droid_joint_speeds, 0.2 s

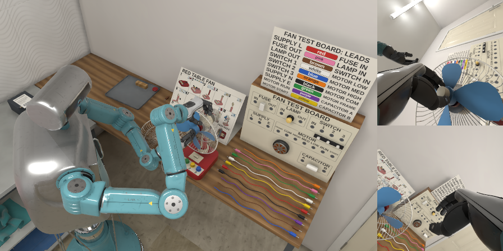R joints 88 27 -46 113 41 -90 32, 549 -86 470, 53 1 -85, 76 45 47, 34, tips 15 23 125, 21 71 125, 4 71 126. L joints 53 10 -87 92 -69 -89 48, 544 23 264, 86 50 0, -32 55 -77, 23, tips 15 -27 124, 21 -65 125, 4 -65 125. Torso joints 348. Base. Camera 173 -850 1281, 27 65 -71, 93 -36 2

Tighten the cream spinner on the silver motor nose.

[0.00, 0.00, 0.00, 0.00, 0.00, 0.00, 0.00, 0.65, 0.000, 0.000, 0.000, 0.000, 0.000, 0.000, 0.000, 0.000, 0.000, 0.31, 0.32, -0.05, 0.76, 1.24, 0.35, -1.91, 0.91, 0.002, -0.007, 0.000, -0.004, 0.009, -0.004, 0.000, 0.000, 0.000, 0.001, 0.000, 0.000, 0.00]
